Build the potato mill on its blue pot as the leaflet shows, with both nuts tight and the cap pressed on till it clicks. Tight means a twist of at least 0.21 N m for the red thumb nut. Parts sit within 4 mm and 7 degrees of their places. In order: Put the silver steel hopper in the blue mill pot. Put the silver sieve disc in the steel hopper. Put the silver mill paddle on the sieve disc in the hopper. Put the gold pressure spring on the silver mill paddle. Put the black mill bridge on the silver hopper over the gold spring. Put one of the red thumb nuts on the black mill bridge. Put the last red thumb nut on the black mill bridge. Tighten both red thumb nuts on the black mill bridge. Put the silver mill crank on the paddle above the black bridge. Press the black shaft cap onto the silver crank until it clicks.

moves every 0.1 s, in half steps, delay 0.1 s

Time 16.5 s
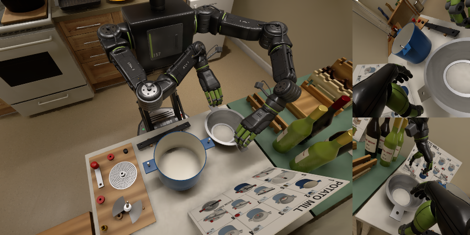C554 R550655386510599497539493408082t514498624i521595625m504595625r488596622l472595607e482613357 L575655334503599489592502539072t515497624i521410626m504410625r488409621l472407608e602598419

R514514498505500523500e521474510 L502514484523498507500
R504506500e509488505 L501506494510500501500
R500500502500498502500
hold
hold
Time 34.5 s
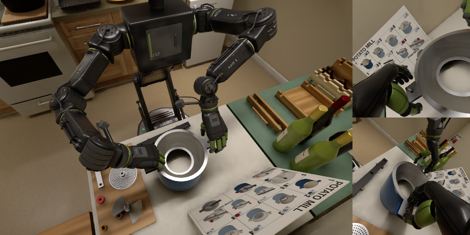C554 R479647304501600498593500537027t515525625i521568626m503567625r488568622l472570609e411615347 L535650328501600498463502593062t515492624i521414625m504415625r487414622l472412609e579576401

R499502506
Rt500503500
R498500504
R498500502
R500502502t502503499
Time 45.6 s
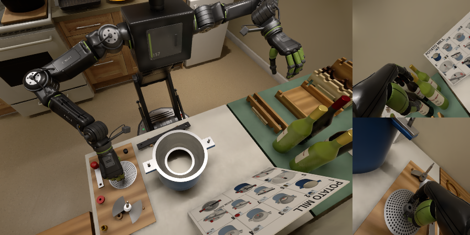C554 R444683307500600500541500409007t515530625i515560626m506544569r490540561l479540555e375616373 L602605375527589463467545583051t515486624i521420625m504420626r487420622l472418609e613587483

R513428512500498500500
R522408519i502489496m500500497r500501497l500501498
R530396523500496500500e501472492
R535392528
R541392529500496500500m500500497r499501498l500501498
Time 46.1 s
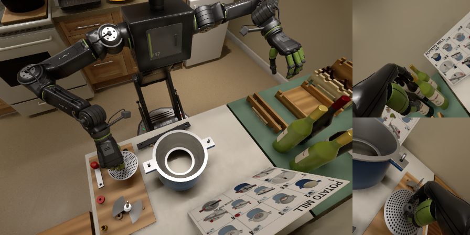C554 R451659311500600500543500410007t515530625i516560625m507544566r490541558l479541553e374610372 L602605375527589463467545583051t515486624i521420625m504420626r487420622l472418609e613587483

R555402532500494500500
R567416534500494502500
R585434534500492502500t502512496m500501499r500502499
R597456529500492500500
R607476518500492500500
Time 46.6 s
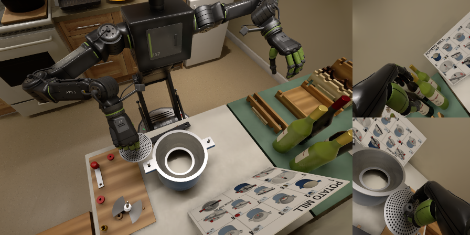C554 R474639320500600500549500413007t516531624i516560625m507545563r490543556l478542551e388612358 L602605375527589463467545583051t515486624i521420625m504420626r487420622l472418609e613587483

R612492507500490500500
R612506491500490500500
R609516482500492498500e597512461
R589526482500494498500
R564534483498496498500
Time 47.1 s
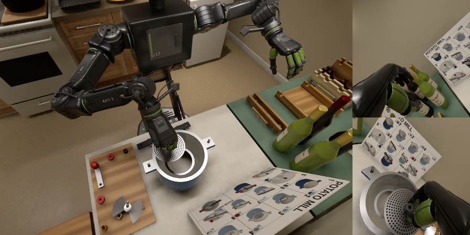C554 R501642317499600501555501416007t516531624i516561625m507545563r490543556l478542551e415616346 L602606375527589463467545583051t515486624i521420625m504420626r487420622l472418609e613587483

R538546488498496498500
R515552494
R502554498
R498548500
R498536500
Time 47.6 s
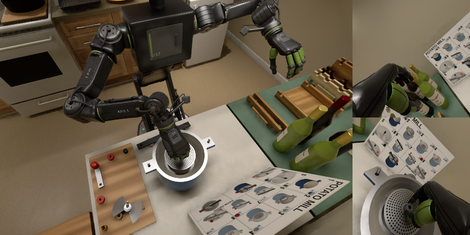C554 R506656315500600500557500418007t516531624i516561625m507545563r490543556l478542551e418623347 L602605375527589463467545583051t515486624i521420625m504420626r487420622l472418609e613587483

R498520500
R496510502t500511497
R496500502
hold
hold
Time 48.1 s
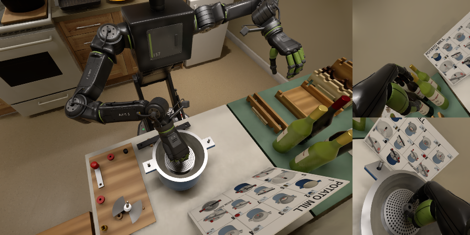C554 R506660315500600500556500417007t516531624i516561625m507545563r490543556l478542551e418625347 L602605375527589463467545583051t515486624i521420625m504420626r487420622l472418609e613587483

hold
hold
R496498500
hold
hold
hold
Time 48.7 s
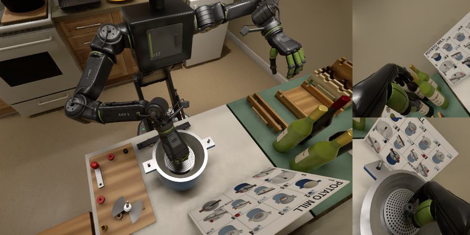C554 R506660315500600500556500417007t516531624i516561625m507545563r490543556l478542551e418625347 L602605375527589463467545583051t515486624i521420625m504420626r487420622l472418609e613587483

hold
R498500500
R498504500
R498506502
R498508502
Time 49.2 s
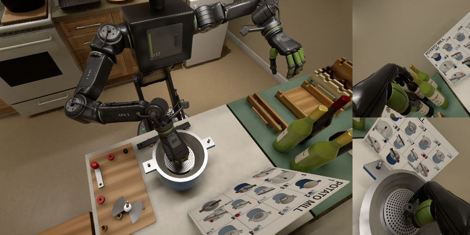C554 R506661314500600500556500417007t516531624i516561625m507545563r490543556l478542551e417625348 L602605375527589463467545583051t515486624i521420625m504420626r487420622l472418609e613587483

R498508502
R498508502
R498508502
R498508502
R498506500
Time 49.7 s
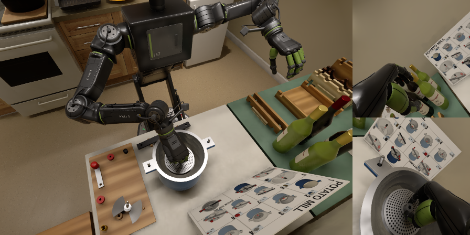C554 R506664315500600500557500418007t516531624i516561625m507545563r490543556l478542551e417627348 L602605375527589463467545583051t515486624i521420625m504420626r487420622l472418609e613587483

R498506500
R498508502
R498508502
R498508502
R498506502
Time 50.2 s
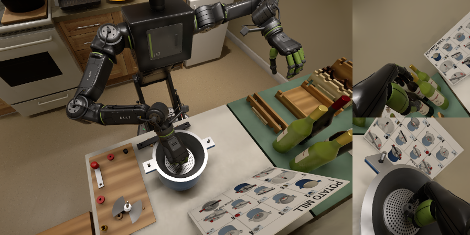C554 R506666314500600500557500418007t516531624i516561625m507545563r490543556l478542551e417628349 L602605375527589463467545583051t515486624i521420625m504420626r487420622l472418609e613587483

R498504502
R498502500
hold
Rt499511497
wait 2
R498498502t500506499i501495499
Rt501500500i500500501
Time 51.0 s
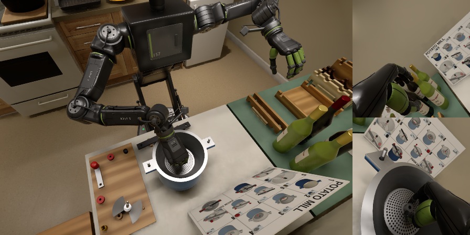C554 R506668314500600500557500418009t516530624i516562626m507545563r490543556l478542551e417628349 L602605375527589463467545583051t515486624i521420625m504420626r487420622l472418609e613587483

Rt501498500i500502500
Rt500496500i500504500
Rt500491500i500510499m500500502r500499502l500499501
Rt499493500i499510499m500498506r500496503l501497503
Ri499506500m500500506r500499505l501498505
Rm500500506r500499504l500499503
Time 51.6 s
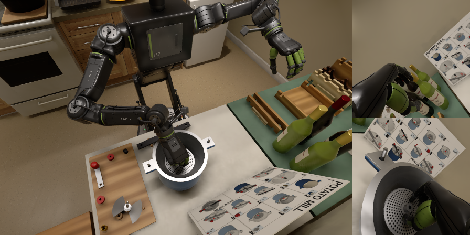C554 R506668314500600500557500418021t515522624i515572625m507544568r490540559l479539554e417628349 L602605375527589463467545583051t515486624i521420625m504420626r487420622l472418609e613587483

R498494502m500500505r500501505l500500502
R498484502m500499504l500500502
R498468502m499500502r500501503e501480492
R498452502m499500502r500500502l501500502
R496438502l501500502
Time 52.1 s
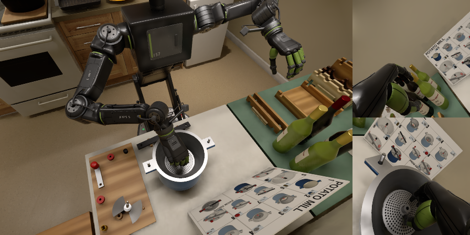C554 R506662314500600500556500417022t515521624i515572626m506544573r490541565l478539558e417625348 L602605375527589463467545583051t515486624i521420625m504420626r487420622l472418609e613587483

R498428502r500499501
R495430493496504498500r500499501l500500501
R488436483491508495500l500500501
R474452463483514492500t500499500i500501500
R463466439473522487500
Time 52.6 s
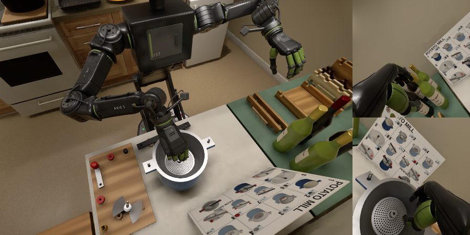C554 R504645310503600493551492415022t515521624i515573626m506544574r490540566l479539559e416619346 L602605375527589463467545583051t515486624i521420625m504420626r487420622l472418609e613587483

R448482424470530484500t500498500i500501500
R439494419473534487500i500501500e464506514
R429504419481538492500e468504513
R420514427491538495500e475504511
R414526440500538502500e479504510
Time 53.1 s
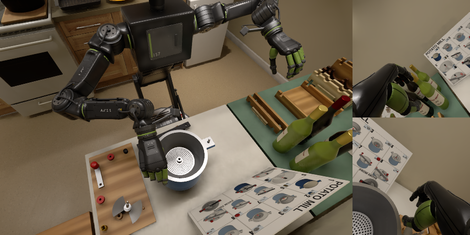C554 R486644288506596471521470407025t515519624i515574626m506544574r490540566l479539560e407620349 L602605375527589463467545583051t515486624i521420625m504420626r487420622l472418609e613587483

R411536452507538509500
R412544464514534516500
R419544473520530518500
R436536481518526518500
R455524489515518514500
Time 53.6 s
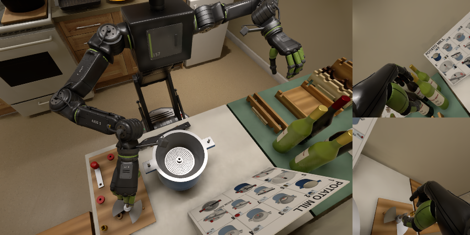C554 R464656279486598485495484401025t515519624i515574626m506544574r490540566l479539560e406621350 L602605375527589463467545583051t515486624i521420625m504420626r487420622l472418609e613587483

R474510495509510509500
R488502499
hold
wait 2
L498498502
R502500502
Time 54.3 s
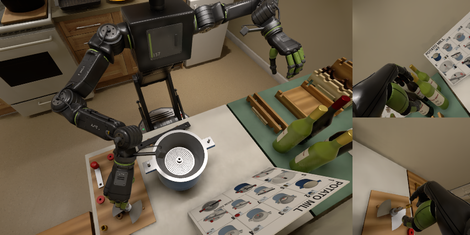C554 R460657278481598489491488401025t515519624i515574626m506544574r490540566l479539560e407621349 L602605375527589463467545583051t515486624i521420625m504420626r487420622l472418609e613587483

hold
hold
hold
R498506500t500502500i500497500
R498516498500500502500t500507499i500492499m500500498r500500498l500500499
R497528494500500504500t500505500i500494500m501500500r499500500l501500500
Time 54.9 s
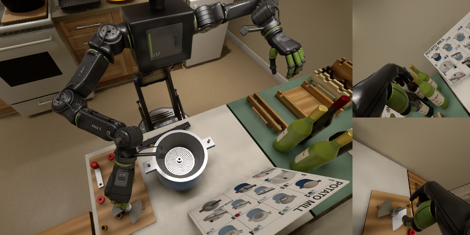C554 R460659278481598489491487401021t515522624i515571626m506544574r490540566l479539559e408621349 L602605375527589463467545583051t515486624i521420625m504420626r487420622l472418609e613587483

R497538492501500506500t500501500i500498500m500500501r500500501
R495542493502502504500t500504500i500495499m500499500r500501500l500500499
R493540495t500501500i499500500m500500501r500500501l500500501e502508502
R490536497t500503499i500496499m500500499r500500499l500501500
R490530497t500499500i500502500m500500501r500500501l500500501
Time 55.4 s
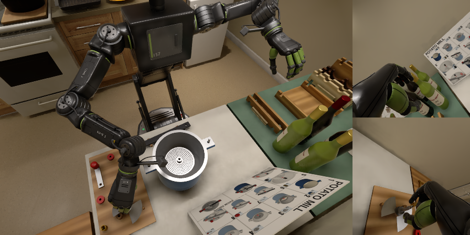C554 R459670276478597490491488401014t515526624i515567625m506543574r490540566l479539560e409624350 L602605375527589463467545583051t515486624i521420625m504420626r487420622l472418609e613587483

R494524499
R496514500t500502501i500497501
R498504502i500497500
R498500502t500504500i500495500
Rt500505500i500495500
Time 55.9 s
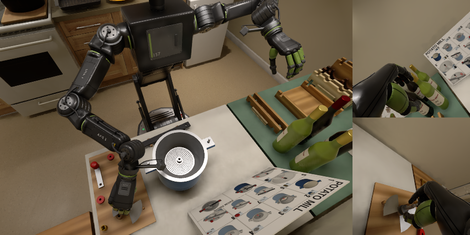C554 R458674275478597490491488401010t515528624i516564625m506543575r490540567l478539560e409626351 L602605375527589463467545583051t515486624i521420625m504420626r487420622l472418609e613587483

Rt500505500
Rt500504500i500495500
Rt500505500i501494500
Rt500504500i501494500
Rt500505500i500499500
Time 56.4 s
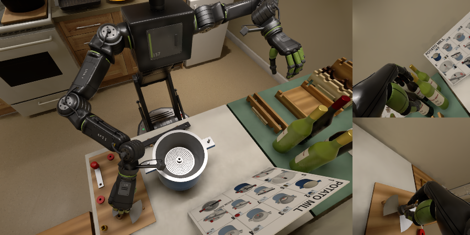C554 R458674275478597490491488401000t515535625i516557626m506543575r490540567l478539560e409626351 L602605375527589463467545583051t515486624i521420625m504420626r487420622l472418609e613587483

Rt500503499i500496499r500500499
Rt500506498i501491497m500500498r500500498l501500498
Rt501510496i502487495m500500497r500500497l501500497
R500496502t501511496i502487495m500500497r500500497
R500488502t501513496m500500497r500500497l501500497
R500476502m500500497r500500497
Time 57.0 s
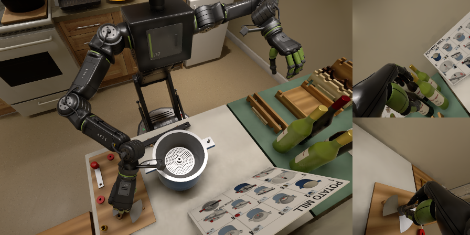C554 R458674275478597490491488401000t515535624i516555625m506543571r490540563l479539557e409626350 L602605375527589463467545583051t515486624i521420625m504420626r487420622l472418609e613587483

R500456502500498500500m500500497r500500497l501500498
R506438503502494500500t501512496m500500497r500500497l500500498
R519424506504488500500
R533414512506478501500m500500497r500501497l500500498
R547408515508468499500
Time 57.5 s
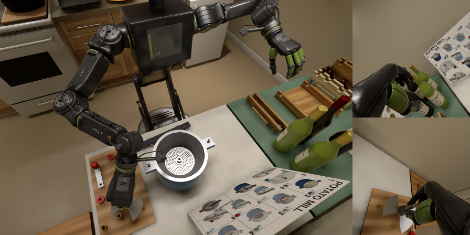C554 R462657276479597491500491400000t515536624i516555625m506544567r490540559l479539553e409620348 L602605375527589463467545583051t515486624i521420625m504420626r487420622l472418609e613587483

R558404519510462497500m500500497l500501498e516454484
R564404523510458497500
R562410525510456497500m500501498r499501499l500501499
R561422529510454497500
R560438535510452497500
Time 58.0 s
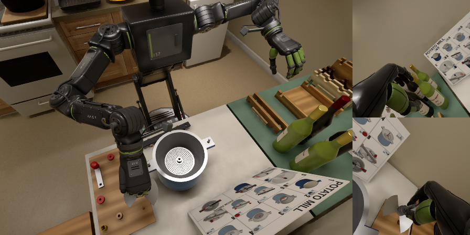C554 R480634282484599493538500408000t515536624i516555625m506545564r490542557l478540551e415609345 L602605375527589463467545583051t515486624i521420625m504420626r487420622l472418609e613587483

R558460541511452495500m500501499r500501499l500501499
R555480545511450495500
R550490552511450495500
R546498558509450495500
R541500561509450493500
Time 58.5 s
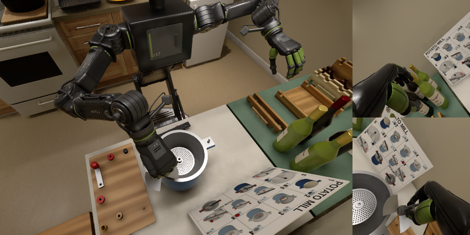C554 R495629295491600497576505435000t515536624i516555625m506546563r490542556l478541551e420609343 L602605375527589463467545583051t515486624i521420625m504420626r487420622l472418609e613587483

R539502565509450493500
R535502568507450493500
R531504568505454493500
R524514555505462494500
R516528540504472496500e502516502
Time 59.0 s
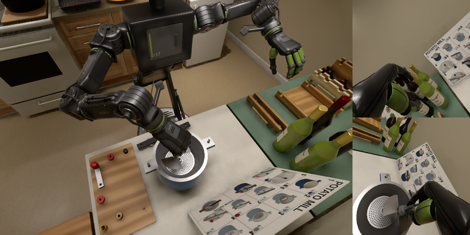C554 R506632313498600501597503476000t515536624i516555625m506546563r490542556l478541551e421613344 L602605375527589463467545583051t515486624i521420625m504420626r487420622l472418609e613587483

R507542523502484498500
R501550510502494498500
R498550504
R498546502
R498534502
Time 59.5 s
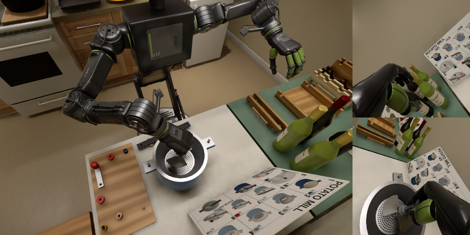C554 R506644315498600502598502480000t515536624i516555625m506546563r490542556l478541551e419620345 L602605375527589463467545583051t515486624i521420625m504420626r487420622l472418609e613587483

R498520502
R498506500
hold
R500498502
hold
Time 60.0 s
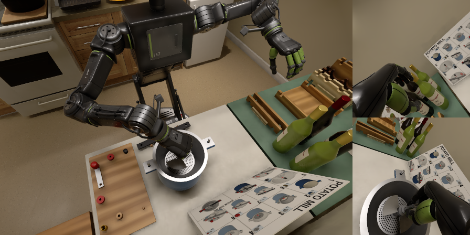C554 R506647315498600502598502480000t515536624i516555625m506546563r490542556l478541551e419621346 L602605375527589463467545583051t515486624i521420625m504420626r487420622l472418609e613587483

hold
R498500502
R498502502498498498500t502512496i502489496r500501500
R498504502
R496506502498498498500
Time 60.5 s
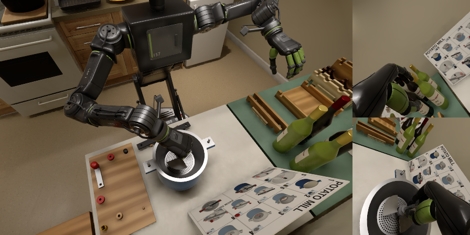C554 R507648315499600501598501481000t515536624i516555625m506546563r490543556l478541551e419622346 L602605375527589463467545583051t515486624i521420625m504420626r487420622l472418609e613587483

R498508502498498498500
R498508502498498498500
R498508502498498498500
R498508502498498498500
R498508502
